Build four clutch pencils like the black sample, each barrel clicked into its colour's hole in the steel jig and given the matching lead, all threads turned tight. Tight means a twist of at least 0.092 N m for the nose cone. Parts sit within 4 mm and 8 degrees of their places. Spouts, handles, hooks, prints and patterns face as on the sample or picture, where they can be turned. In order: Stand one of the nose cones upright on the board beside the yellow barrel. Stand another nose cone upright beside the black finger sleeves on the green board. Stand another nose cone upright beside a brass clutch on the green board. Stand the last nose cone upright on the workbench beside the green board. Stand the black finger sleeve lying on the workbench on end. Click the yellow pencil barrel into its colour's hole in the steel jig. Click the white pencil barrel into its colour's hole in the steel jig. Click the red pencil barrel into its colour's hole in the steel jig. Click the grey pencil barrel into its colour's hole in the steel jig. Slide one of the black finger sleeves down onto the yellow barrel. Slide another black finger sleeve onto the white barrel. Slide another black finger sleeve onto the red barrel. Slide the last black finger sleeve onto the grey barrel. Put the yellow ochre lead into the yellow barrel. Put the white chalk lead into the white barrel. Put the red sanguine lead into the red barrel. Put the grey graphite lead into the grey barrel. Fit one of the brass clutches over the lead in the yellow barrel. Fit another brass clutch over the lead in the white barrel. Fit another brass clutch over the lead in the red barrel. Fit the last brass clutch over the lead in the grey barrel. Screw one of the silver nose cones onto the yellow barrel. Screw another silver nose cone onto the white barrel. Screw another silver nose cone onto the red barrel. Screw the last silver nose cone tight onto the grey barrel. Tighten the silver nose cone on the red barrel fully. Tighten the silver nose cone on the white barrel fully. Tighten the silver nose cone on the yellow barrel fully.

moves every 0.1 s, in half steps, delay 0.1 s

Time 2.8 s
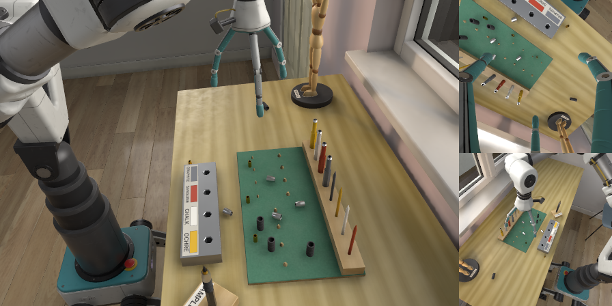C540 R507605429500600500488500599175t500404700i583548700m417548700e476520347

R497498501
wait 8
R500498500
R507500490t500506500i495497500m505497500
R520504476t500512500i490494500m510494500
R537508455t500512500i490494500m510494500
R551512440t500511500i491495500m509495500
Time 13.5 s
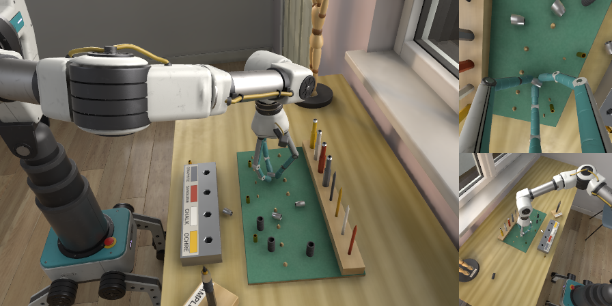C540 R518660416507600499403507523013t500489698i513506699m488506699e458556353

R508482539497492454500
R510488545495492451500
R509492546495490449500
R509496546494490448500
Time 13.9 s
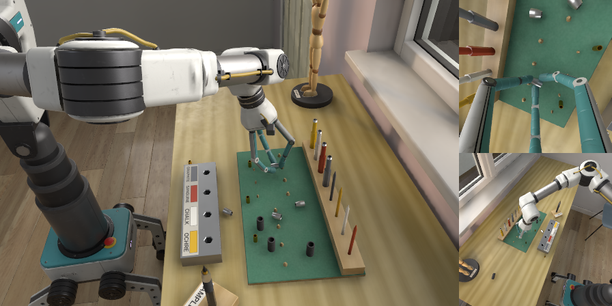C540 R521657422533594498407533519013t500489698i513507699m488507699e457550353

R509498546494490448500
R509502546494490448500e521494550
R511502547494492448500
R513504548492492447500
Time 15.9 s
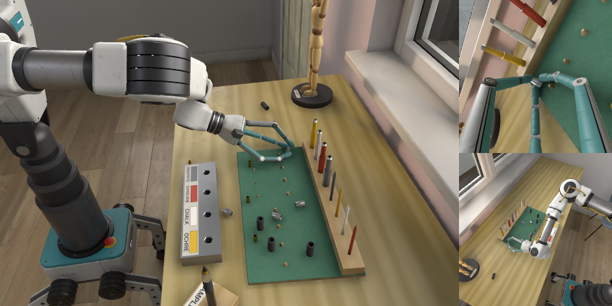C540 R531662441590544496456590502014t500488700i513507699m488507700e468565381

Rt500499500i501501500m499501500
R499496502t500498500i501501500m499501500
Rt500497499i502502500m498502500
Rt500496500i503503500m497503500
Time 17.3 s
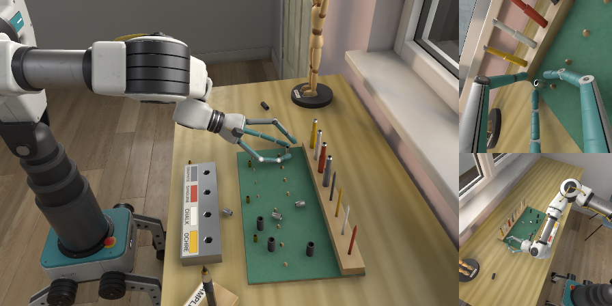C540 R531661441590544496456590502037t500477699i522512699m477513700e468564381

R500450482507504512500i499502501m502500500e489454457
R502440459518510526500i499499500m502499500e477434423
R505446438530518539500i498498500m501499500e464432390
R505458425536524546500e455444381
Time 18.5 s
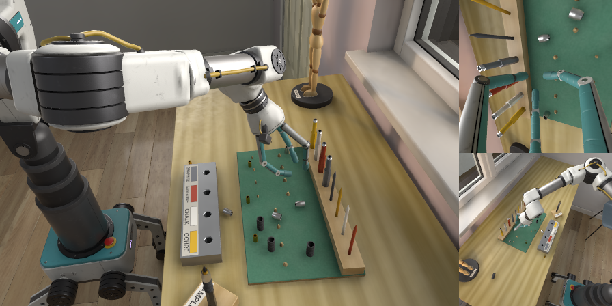C540 R532652408538593497426532559034t500477699i520512700m479512700e453551346

R510504423515542552500
R510510423512542550500
R506516436508536544500
R503522453506526534500
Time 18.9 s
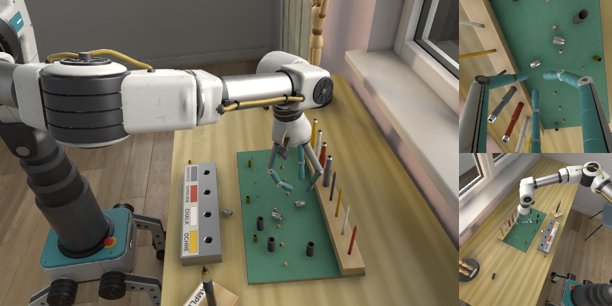C540 R532654395509600499436507577034t500477699i520512700m479512700e454557347

R499518473504516520500
R498512486500508509500
hold
hold
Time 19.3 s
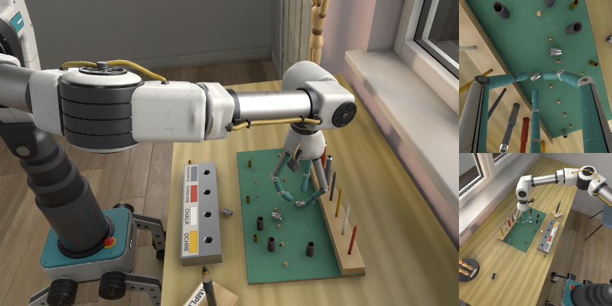C540 R532657392500600500442500581034t500477699i520512700m479512700e456560349

hold
hold
R499508502500498500500t500503500i498498500m503498500
R499518502500496500500t500504499i494496498m506497498
R499528502500494500500t500502500i498499500m502499500
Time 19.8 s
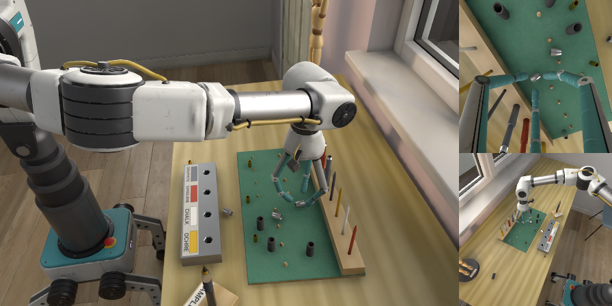C540 R532658391500600500441500581031t500478699i519511700m481511700e456561350

R496528503500492500500t500503499i496498499m504498499
R496518503t500499501i502501501m499501501
R497508501
Rm498501501
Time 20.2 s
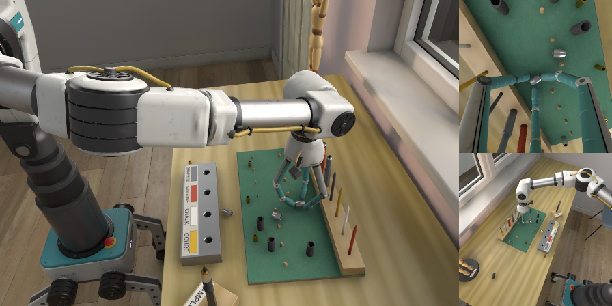C540 R532662392500600500438500579025t500480699i516510699m484510699e457563350

Rt500503500i498499500m502498500
Rt500506500i496498500m504497500
hold
Rt500506500i496498500m504498500
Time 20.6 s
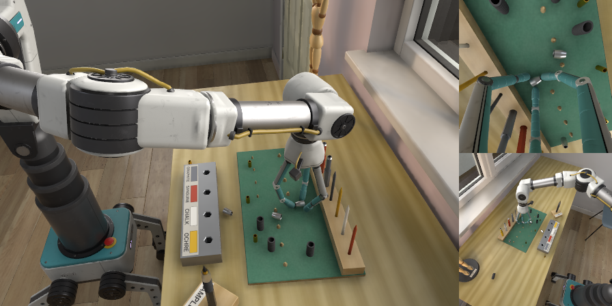C540 R532663392500600500438500579021t500483700i515509699m486508699e457563350

Rt500502500i496497500m504497500
Ri496497500m500499500
Rt500504499i497498499m504498499
Rt500509497i492496497m509495497
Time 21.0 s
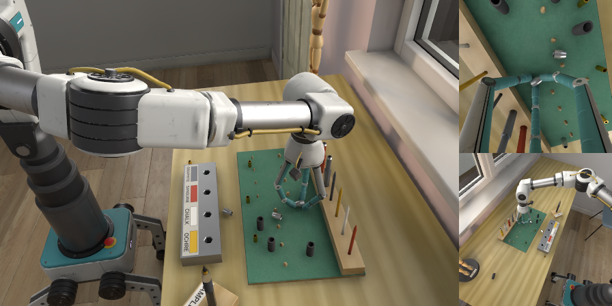C540 R532662392500600500438500579017t500485700i513507700m486508700e457563350

Rt500510497i492496496m510494496
Ri491495497m510493496
Ri492495497m510492496
Rm509493496
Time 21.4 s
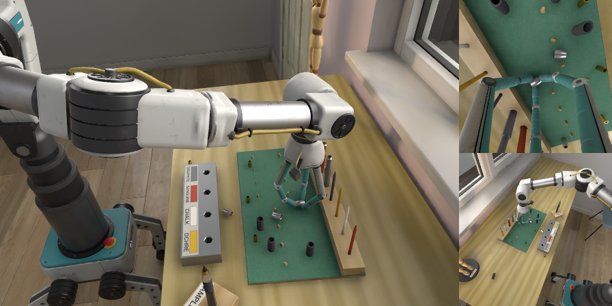C540 R532663392500600500438500579014t500487700i511507699m488508700e457563350

hold
hold
R494484493506514496500
R493470483513530495500
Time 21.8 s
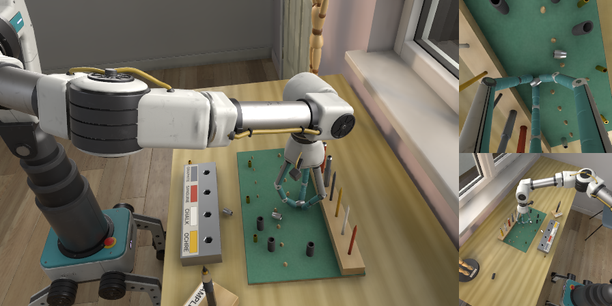C540 R532663392500600500438500579014t500487700i511507699m488508700e456563349

R487458463529556494500
R482456449543576494500m509492496
R479456437552592498500
R477458432558598503500e401522391
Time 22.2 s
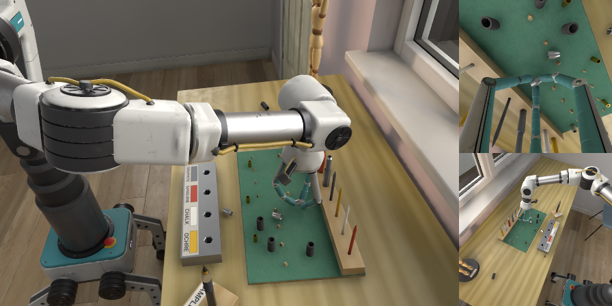C540 R530657387506599516466487593014t500487700i511507699m488508700e446563334

R479458432564600510500e400524404
R479460432567598518500
R480462431570594525500
R480470431571588532500
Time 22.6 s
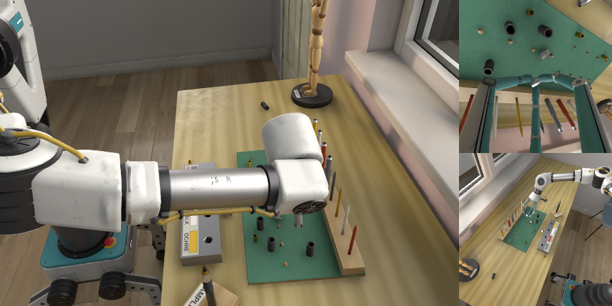C540 R528650377517589543521454586014t500487700i511507699m488508700e429567319

R480476431573584537500i493496497m508491496
R479486432577578543500
R478502434579574549500
R482524436579566553500
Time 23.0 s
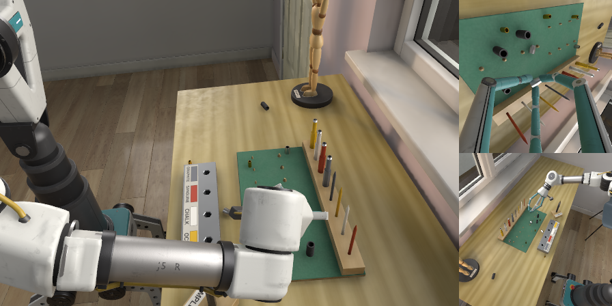C540 R525645367526570567566436541014t500487700i510507699m487507700e418573312

R485554444570554549500
R488578455558540541500
R491582473539526525500
R493570486522514515500
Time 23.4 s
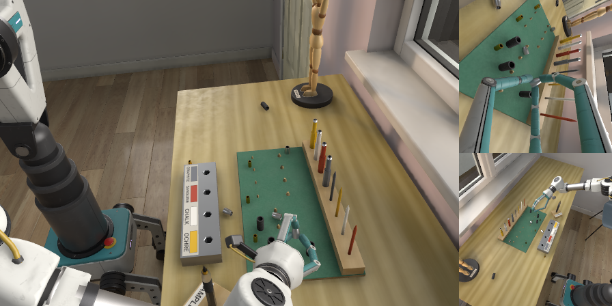C540 R523654359532549581587451495014t500487700i510507699m487507700e418583314

R497544496i495496498m510493496
R497526501
hold
hold
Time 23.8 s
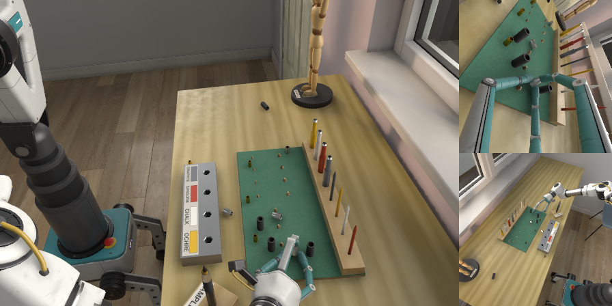C540 R523661358533545583589455489014t500487700i510507699m487507700e419587316

hold
hold
Rt500504498i497498499m505496498
Rt500499500i499500500m499500500
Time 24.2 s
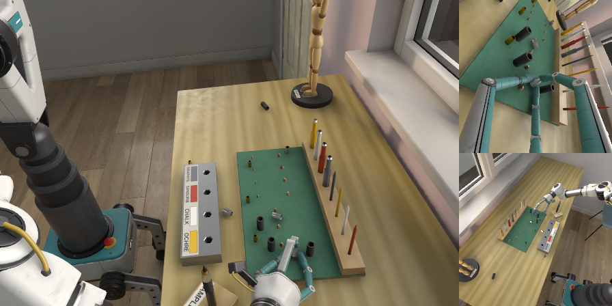C540 R523662358533545583589455489014t500487700i511507699m488508699e419587316

R498494504i501501500
Rt500499500i501501500m498501500
Rt500498500i502501500m498501500
R496496503t500497500i503501500m497501500
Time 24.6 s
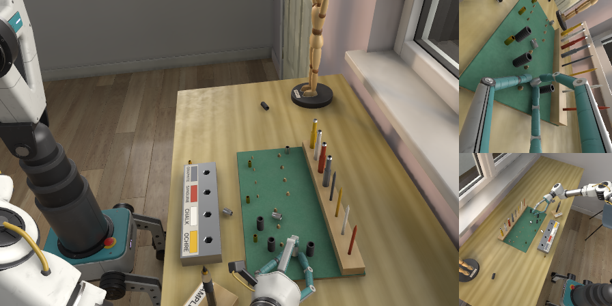C540 R523662358533545583589455489018t500485700i512508699m486509700e419587316

Rt500493500i507504500m493503500
Ri506503500
Rm493503500
Rt500497500
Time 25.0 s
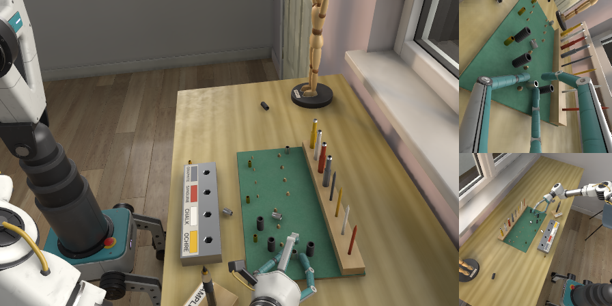C540 R523661358533545583589455489029t500479699i519511699m482511699e419587316

Rt500497500m495501501
R497498501m495501501
Rm495501501
R497496501m495500501
R496486503t500497500i501501500m494501501
R496468503t500497501
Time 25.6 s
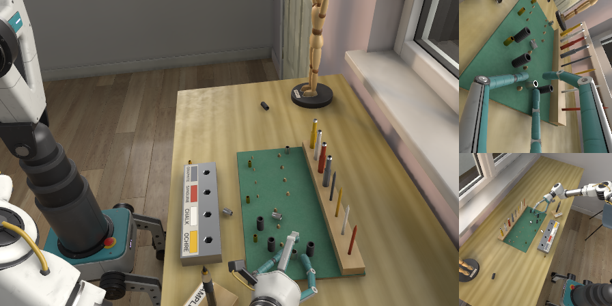C540 R523661358533545583589455489034t500476699i519511699m479513699e419586316

R497444507490496493500t500499500m494500501
R494422517473486483500t500501500m502499500
R494420531456474472500m505498500
R491436542440462463500t500501500
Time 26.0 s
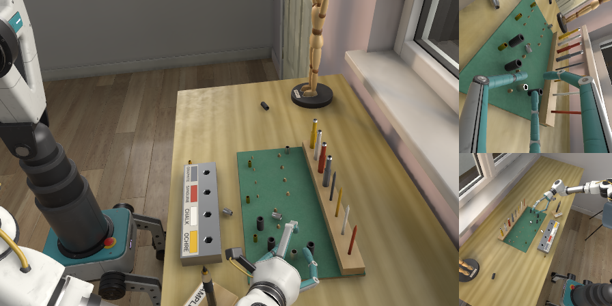C540 R523651360532552579585448500036t500476699i520512699m477512700e415579312

R492460549431450458500e504448495
R490480553427442458500
R490492553427436463500
R490502553429432468500
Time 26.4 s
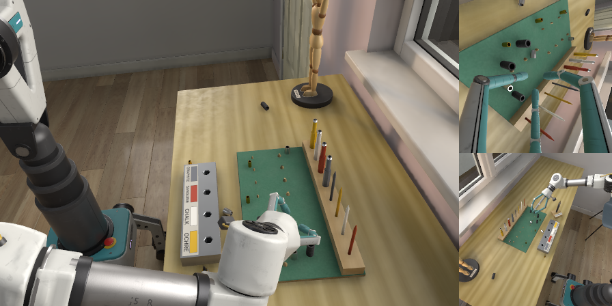C540 R521648367525574563565439546034t500476699i520512699m480511700e416571311

R492508554429428473500
R492512554431424478500
R494514555433422483500
R492516554436418490500
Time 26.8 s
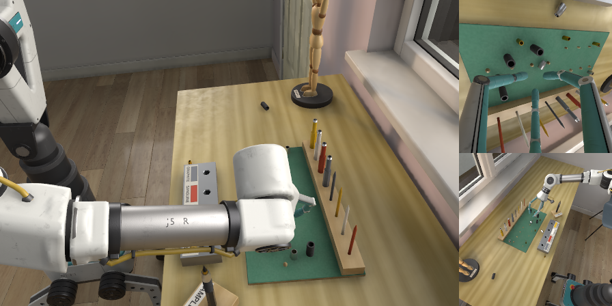C540 R519652374515591538528459587034t500476699i520512699m480511700e426566317

R494516555440418496500e589468569
R492518554444418502500e591468579
R493516548451426505500e584472580
R494512539459438507500
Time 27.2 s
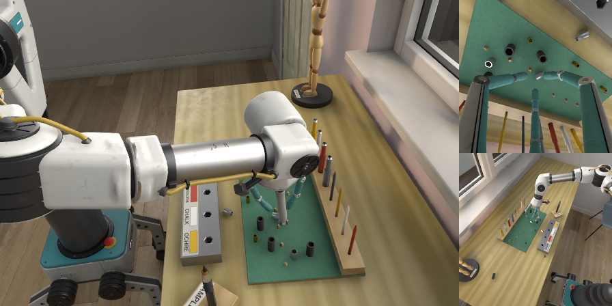C540 R518656381504599512484489598034t500476699i520512699m480511700e440560329

R494506526472456507500
R495502515
hold
hold
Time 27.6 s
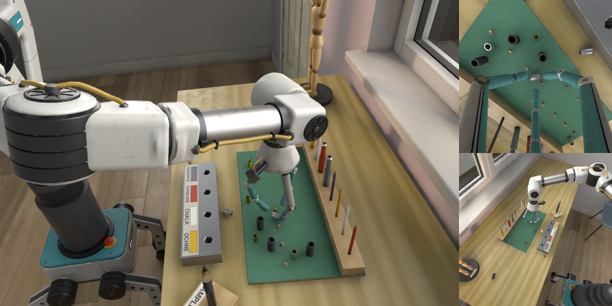C540 R517657384500600500465500594034t500476699i520512699m480511700e446559335

hold
R502508501500502500500t500502500i499499500m503499499
R504520502498504499500t500503499i497498499m505498498
R504530502t500507498i492495498m510495497
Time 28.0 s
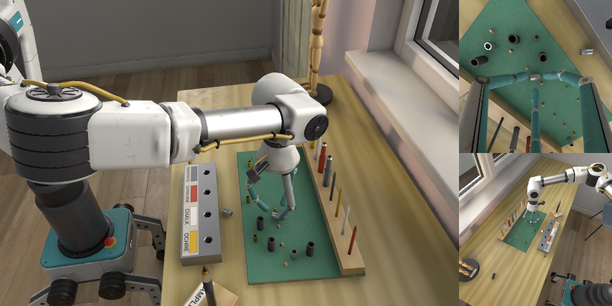C540 R518658383500600500466500594030t500478699i519511699m482510699e446559336

R501530503500504500500t500504500i497498500m503498500
R496518503i498499501m501499501
R495508502t500496502i503502502m500500502
R495502502m502499501
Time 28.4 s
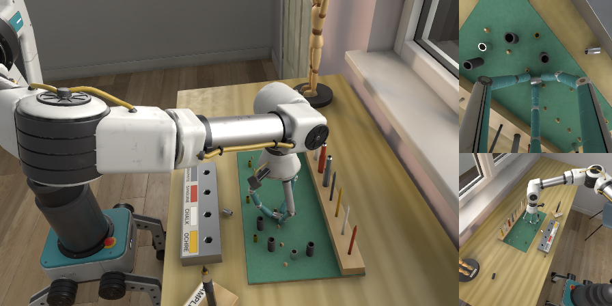C540 R518662384500600500468500595023t500481699i516509699m486508699e447561336

Rm503498500
Rm504498500
Rm504498500
Rm504498501
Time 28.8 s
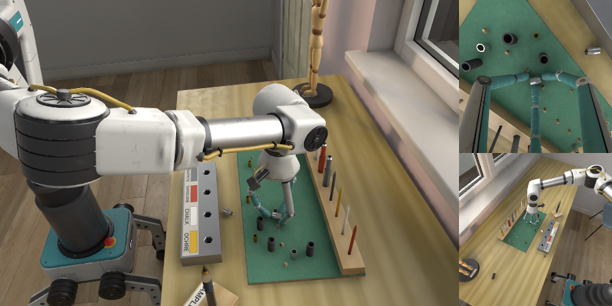C540 R517663384500600500468500595023t500478700i518510700m490506699e447561336

Rm504498500
Rm505497500
Rm505497500
Rt500502500i499499500m501499500
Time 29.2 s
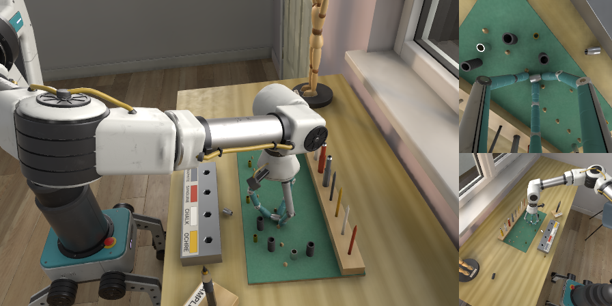C540 R517663384500600500468500595019t500478700i518511700m495503700e447561336

Rt500507498i493496498m505497497
Rt500510497i489494497m508495496
Ri491494497
Rt500504499i495496498m503499499
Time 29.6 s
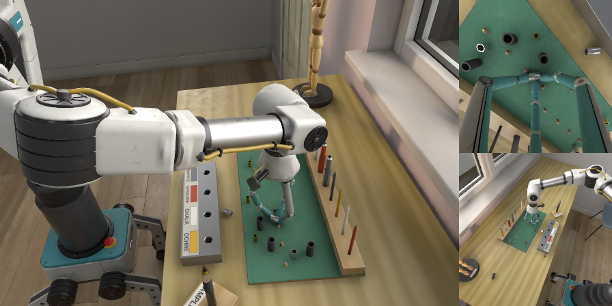C540 R517663384500600500468500595008t500484698i513508699m499501698e447561336

R497494501t500500501i500499499m493504500
Rt500495501i507504501m483509502
Rt500494501i508504502m483510502
hold
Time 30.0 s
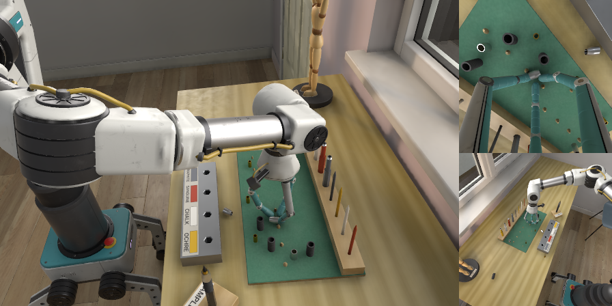C540 R517662383500600500468500595022t500481699i515509698m487508699e447561336

Ri502501501
hold
Rt500498500i501501500m498501500
R496486503t500497500i503502500m497501500
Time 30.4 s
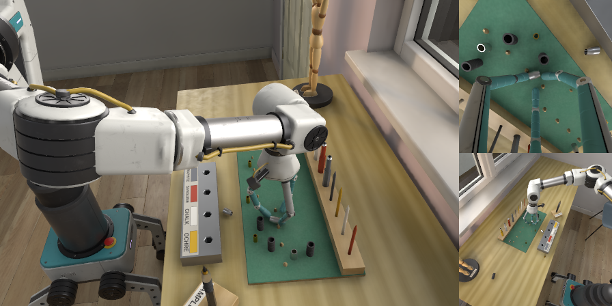C540 R517662383500600500468500595028t500479699i518510699m482511699e447561336

R496472503
R496464500498518499500
R493466497500546500500
R492476494500568500500
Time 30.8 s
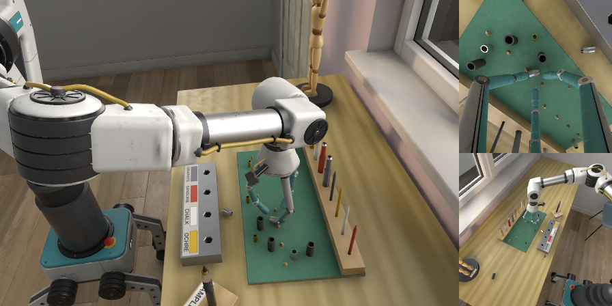C540 R517658383500600500476500597034t500477699i521512699m480511699e446559335

R492486494500580500500
R492494494500572500500
R493498497500560500500e495496496
R495498497500538500500
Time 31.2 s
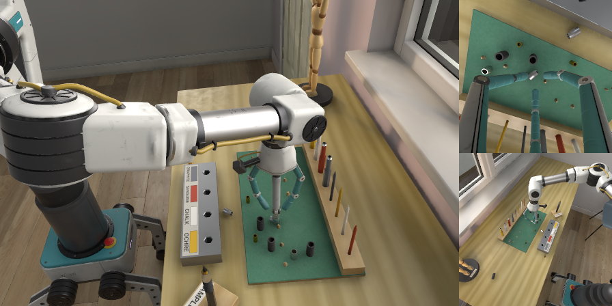C540 R516657382500600500517500598034t500477699i521512699m480511699e445558334

R496498500500520500500
hold
hold
hold
